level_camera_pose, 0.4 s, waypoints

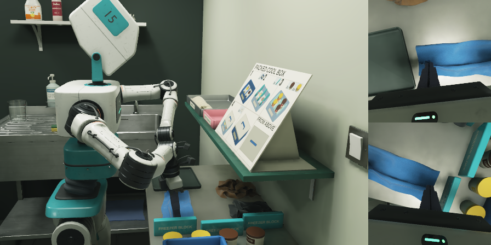R -17 637 1160, 14 99 4, 28 0 -96, 1. L -38 644 1381, 14 99 1, 14 0 -99, 2. Base. Camera 673, 0 24 97, 100 -1 0
R496659540514599504528500404001 L490661595514599501514500401002 B500500500

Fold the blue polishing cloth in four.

R492659540513599504528500404000 L492661596514599502514500401000
